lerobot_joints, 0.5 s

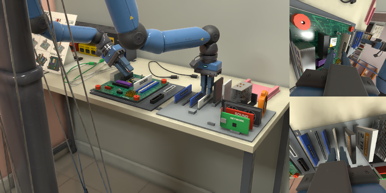R joints 27 10 79 0 -88 -28, 447 -405 888, 0 0 -100, 1 -100 0, 15. L joints -8 6 68 54 -74 -7, 446 -12 891, 0 -78 -62, 0 -62 78, 26. Torso joints 845. Base. Camera -798 -1001 1489, 74 53 -42, 58 -82 -3
{"right_j1.pos": 27.3, "right_j2.pos": 9.6, "right_j3.pos": 78.8, "right_j4.pos": 0.0, "right_j5.pos": -88.3, "right_j6.pos": -27.8, "right_grip.pos": 16, "left_j1.pos": -8.3, "left_j2.pos": 6.0, "left_j3.pos": 68.3, "left_j4.pos": 53.8, "left_j5.pos": -74.0, "left_j6.pos": -7.5, "left_grip.pos": 28, "t1.pos": 845.0, "forward.pos": 0.0, "left.pos": 0.0, "turn_left.pos": 0.0}

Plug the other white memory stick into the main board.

{"right_j1.pos": 27.1, "right_j2.pos": 9.6, "right_j3.pos": 76.0, "right_j4.pos": 0.0, "right_j5.pos": -85.0, "right_j6.pos": -27.1, "right_grip.pos": 16, "left_j1.pos": -8.3, "left_j2.pos": 6.0, "left_j3.pos": 68.3, "left_j4.pos": 53.8, "left_j5.pos": -74.0, "left_j6.pos": -7.5, "left_grip.pos": 28, "t1.pos": 845.0, "forward.pos": 0.1, "left.pos": -0.1, "turn_left.pos": 0.0}
